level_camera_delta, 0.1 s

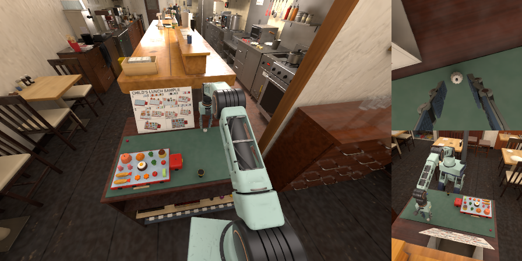R 70 639 681, 0 100 -1, 99 0 15, 46. Base. Camera 707, 0 71 70, 100 0 0

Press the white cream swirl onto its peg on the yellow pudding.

R500503501501500500500 B500500500
